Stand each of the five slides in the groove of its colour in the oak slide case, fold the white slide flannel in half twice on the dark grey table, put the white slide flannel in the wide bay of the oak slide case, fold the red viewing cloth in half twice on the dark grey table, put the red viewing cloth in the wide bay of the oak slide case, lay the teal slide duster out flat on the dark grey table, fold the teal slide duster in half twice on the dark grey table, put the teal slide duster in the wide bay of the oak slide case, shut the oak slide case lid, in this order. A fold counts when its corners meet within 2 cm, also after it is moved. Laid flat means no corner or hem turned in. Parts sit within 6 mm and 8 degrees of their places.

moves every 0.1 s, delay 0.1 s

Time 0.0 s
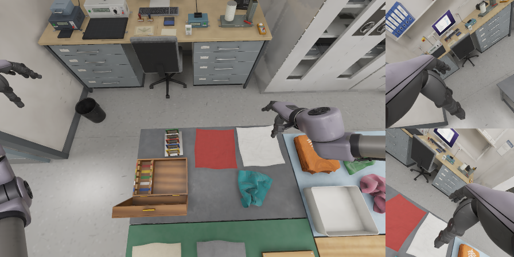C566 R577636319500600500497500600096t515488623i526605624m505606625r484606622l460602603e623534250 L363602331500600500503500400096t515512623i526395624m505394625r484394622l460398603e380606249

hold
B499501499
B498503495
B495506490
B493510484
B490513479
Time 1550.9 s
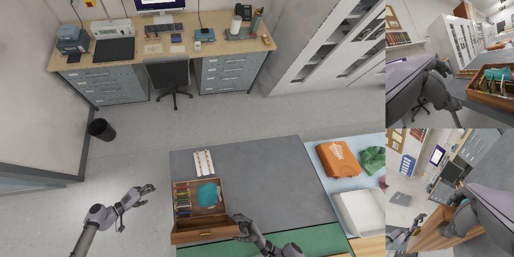C566 R549704215401503511511529595059t514508624i524583625m505583625r489540566l473538560e595624155 L441720249557580519454550427073t515497624i524409626m505409626r489460566l473463560e406635170

hold
Rt501502500
Rt501503500
R499500503499500500500
R499499507497500499500t501503500
R499499510495500499500t501504500
R499499510495500499500
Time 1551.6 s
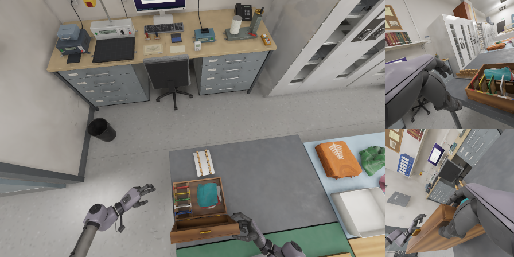C566 R549704217401504510511532594059t515509624i524583625m505583625r489540566l473538560e596624155 L441720249557580519454550427073t515497624i524409626m505409626r489460566l473463560e406635170

R499499511495500499500t501504500
R499500511494500499500t501504500
R499500512494500500500t501505500
R498500513494500499500
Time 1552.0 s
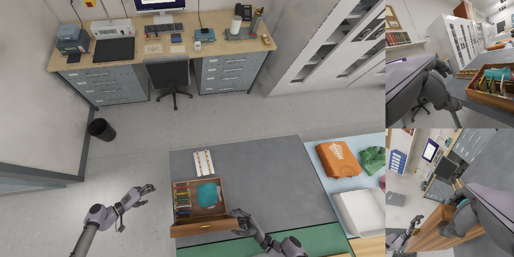C566 R548704221401506510511540591058t516510624i524583625m505583625r489540566l473538560e597622155 L441720249557580519454550427073t515497624i524409626m505409626r489460566l473463560e406635170

R498500514494500499500t500504500
R498501513493501499500
R498501513493501499500
R498501514493500499500
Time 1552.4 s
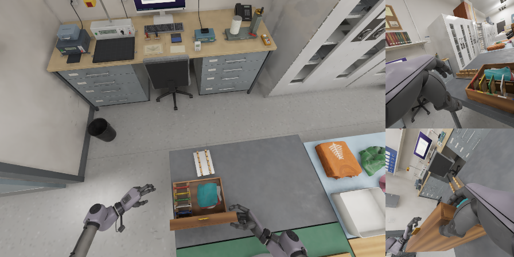C566 R548704227401508509512548587056t516512624i524583625m505583625r489540566l473538560e598623156 L441720249557580519454550427073t515497624i524409626m505409626r489460566l473463560e406635170

R498502515493500499500t499502500
R498503515492500499500
R498504514492500499500
R499504515492501499500
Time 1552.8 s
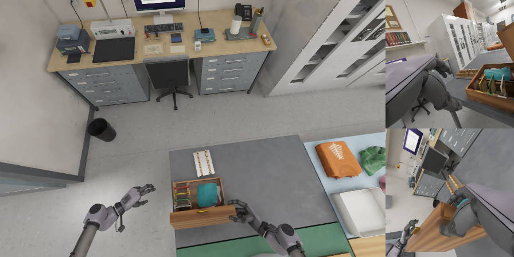C566 R547705233401510508512558581055t515512624i524583625m505583625r489540566l473538560e597624156 L441720249557580519454550427073t515497624i524409626m505409626r489460566l473463560e406635170

R499505516492501499500t500501500
R498505515492500498500
R498506515492500498500
R498506514492500499500t501500500
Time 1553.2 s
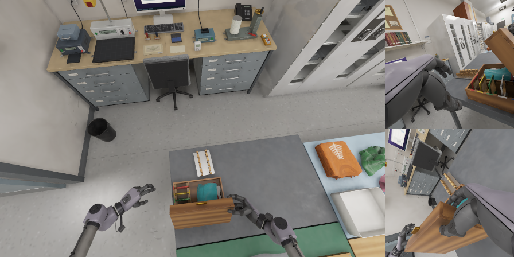C566 R546708239401513507514566573055t515512624i524583625m505583625r489540566l473538560e593628158 L441720249557580519454550427073t515497624i524409626m505409626r489460566l473463560e406635170

R498507514492500499500
R498508513492500499500t500499500
R498508513492500499500t500499500
R498508513492500499500
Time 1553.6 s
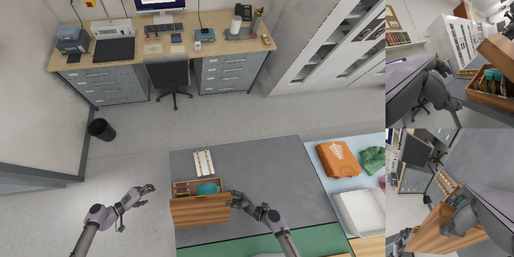C566 R545711245401515506515575565056t515512624i524583625m505583625r489540566l473538560e589632162 L441720249557580519454550427073t515497624i524409626m505409626r489460566l473463560e406635170

R499509513492500499500t500499500
R499509512492500499500
R499509511492500499500
R498509511492500498500
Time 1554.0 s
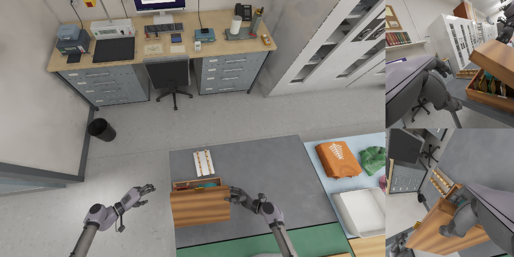C566 R545715250401517504516582556057t515511624i524583625m505583625r489540566l473538560e585637167 L441720249557580519454550427073t515497624i524409626m505409626r489460566l473463560e406635170

R499510511492500498500
R499510510493500499500m500499500
R499510509493500499500
R499509508493500499500
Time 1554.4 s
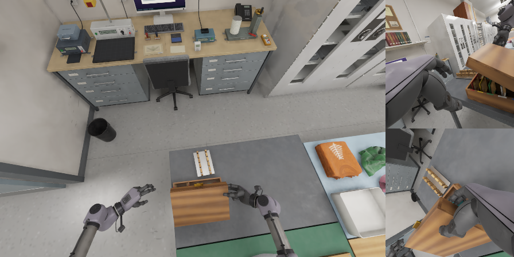C566 R544719255402518502517587546057t515511624i524583625m505584625r489540566l473538560e581641173 L441720249557580519454550427073t515497624i524409626m505409626r489460566l473463560e406635170

R499509508494500499500m500498500
R500509507494500499500
R499509507494500499500
R500509506494500499500
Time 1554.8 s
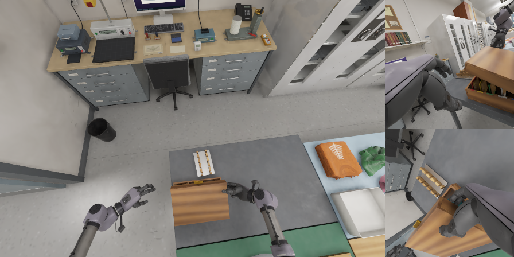C566 R544723258402520500518591537057t515511624i524583625m505583625r489540566l473538560e579644179 L441720249557580519454550427073t515497624i524409626m505409626r489460566l473463560e406635170

R500509505494500499500
R500508505495500499500
R500507504496500499500
R500506503496500499500i500499500
